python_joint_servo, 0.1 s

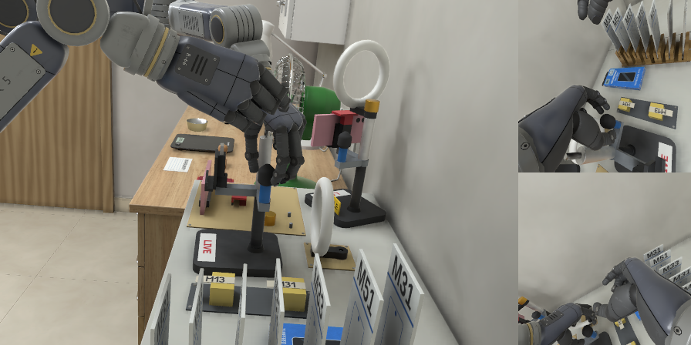R joints 21 53 -33 96 32 -71 76, 633 -71 326, 36 78 -50, 91 -42 0, 23, tips 15 20 125, 15 73 126, 7 44 74, -10 40 66, -21 39 59. L joints 24 92 -90 70 84 -55 16, 628 44 190, -1 0 -100, -84 55 1, 40, tips 14 -19 124, 24 -74 126, 6 -74 126, -10 -40 65, -22 -39 56. Torso joints 586. Camera 734 -658 453, -15 92 -35, 98 20 9
right.servo_j([0.366, 0.921, -0.568, 1.683, 0.565, -1.243, 1.324])
right.gripper.move(0.023)
right.move_thumb(0.015, 0.020, 0.125)
right.move_index(0.015, 0.073, 0.126)
right.move_middle(0.007, 0.044, 0.074)
right.move_ring(-0.010, 0.040, 0.066)
right.move_little(-0.021, 0.039, 0.059)
left.servo_j([0.415, 1.614, -1.574, 1.218, 1.458, -0.958, 0.274])
left.gripper.move(0.040)
left.move_thumb(0.014, -0.019, 0.124)
left.move_index(0.024, -0.074, 0.126)
left.move_middle(0.006, -0.074, 0.126)
left.move_ring(-0.010, -0.040, 0.065)
left.move_little(-0.022, -0.039, 0.056)
torso.move(0.586)

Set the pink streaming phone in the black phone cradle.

right.servo_j([0.366, 0.921, -0.568, 1.684, 0.565, -1.244, 1.324])
right.move_ring(-0.010, 0.041, 0.066)
right.move_little(-0.021, 0.039, 0.060)
left.servo_j([0.425, 1.645, -1.552, 1.234, 1.466, -0.993, 0.299])
left.gripper.move(0.033)
left.move_thumb(0.015, -0.024, 0.124)
left.move_index(0.024, -0.068, 0.126)
left.move_middle(0.006, -0.068, 0.126)
left.move_ring(-0.010, -0.040, 0.066)
left.move_little(-0.021, -0.039, 0.059)
